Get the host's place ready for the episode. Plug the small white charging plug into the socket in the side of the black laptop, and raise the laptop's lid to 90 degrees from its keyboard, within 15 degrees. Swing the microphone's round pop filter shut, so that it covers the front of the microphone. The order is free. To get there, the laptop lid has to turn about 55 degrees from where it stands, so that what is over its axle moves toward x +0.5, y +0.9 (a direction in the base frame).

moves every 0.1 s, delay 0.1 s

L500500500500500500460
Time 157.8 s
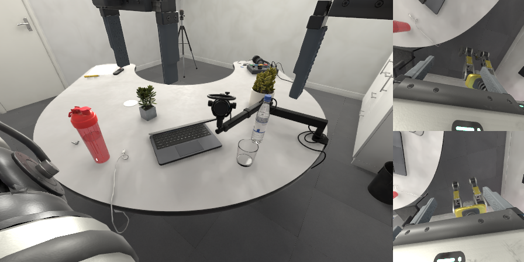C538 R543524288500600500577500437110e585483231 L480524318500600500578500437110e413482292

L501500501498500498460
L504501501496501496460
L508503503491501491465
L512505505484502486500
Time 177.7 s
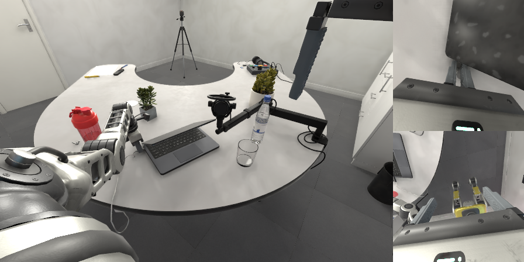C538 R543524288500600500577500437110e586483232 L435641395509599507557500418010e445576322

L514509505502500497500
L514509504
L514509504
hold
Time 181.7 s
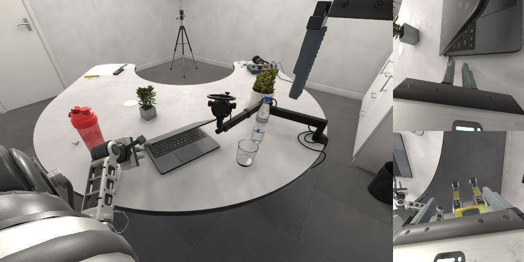C538 R543524288500600500577500437110e585483231 L443631379519566573530567432013e449606268

L505504504517506501496e495500485
L506505505516506501500e491499488
L507505507515506501500e490498494
L509504515510504500500
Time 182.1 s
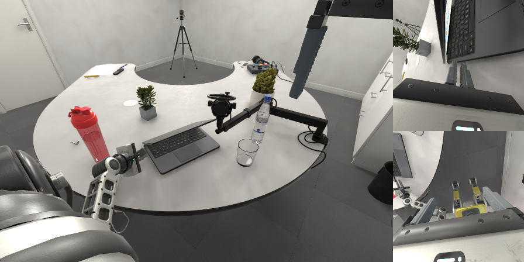C538 R543524288500600500577500437110e585483231 L446633382526545586522583450009e445606264

L511505521504501500505
L509505519
L505506511500500500513
L500503506
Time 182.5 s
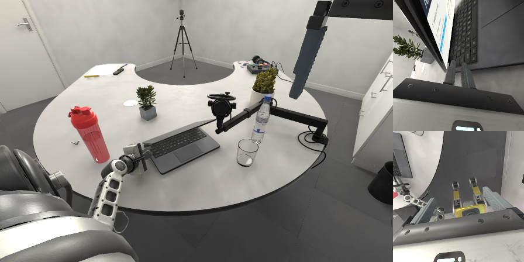C538 R543524288500600500577500437110e585483232 L449634389526541587522586453026e446606270

L501508505498501499505
L501508506
L500509506497500499510
L500508507496500499500
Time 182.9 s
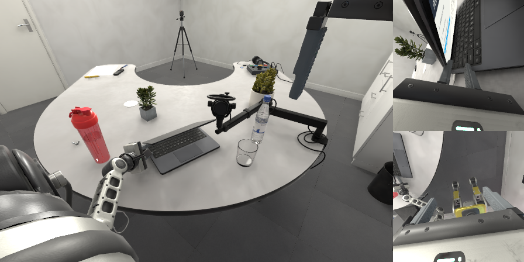C538 R543524288500600500577500437110e585483232 L449633390527540588523586454029e445605271

L500509508494500499516
L499508509
L500508509493500498522
L500508507492499498500
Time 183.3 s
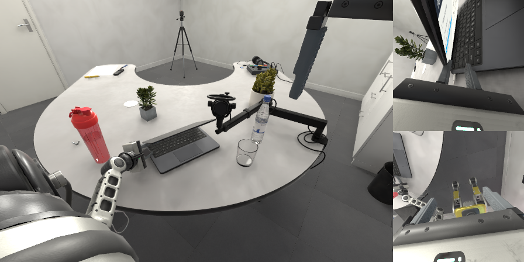C538 R543524288500600500577500437110e585483232 L448633391529541587523585452031e444605272

L500508507492499498528
L500509508492499498500
L500510508492499498536
L499510509492499498500
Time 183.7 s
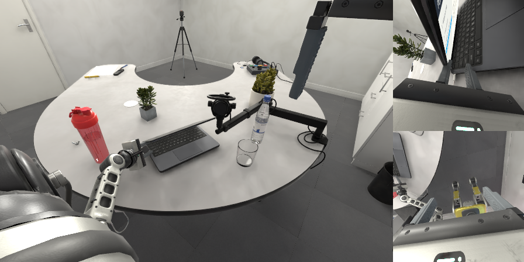C538 R543524288500600500577500437110e585483232 L448632392529543585524583450031e443605274

L499511510492499498540
L499511510492499497540
L500511508492498497540
L499510508492498497540
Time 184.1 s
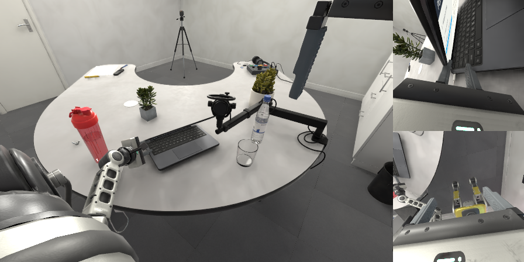C538 R543524288500600500577500437110e585483232 L447632393531545584525581447031e443604277

L499510509492498497540
L498509511492498497540
L497508512493498497540
L498507511493498497540e504498515
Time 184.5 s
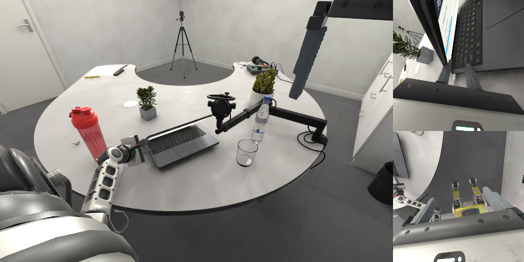C538 R543524288500600500577500437110e585483232 L446631395532548582527578443031e442603279

L498505509494498498540
L498504508495498498540
L499503507496497499540
L499503505496497499540
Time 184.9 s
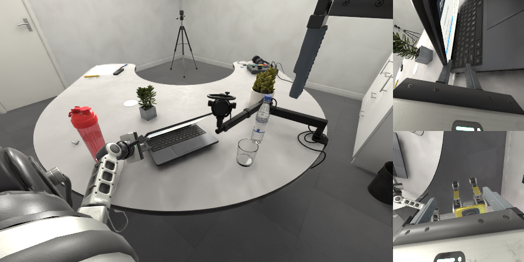C538 R543524288500600500577500437110e585483232 L446631396533549581528577442031e442603282

L499503503496498499540
L499503503496498499540
L500503502496498499540
L500503502496498499540
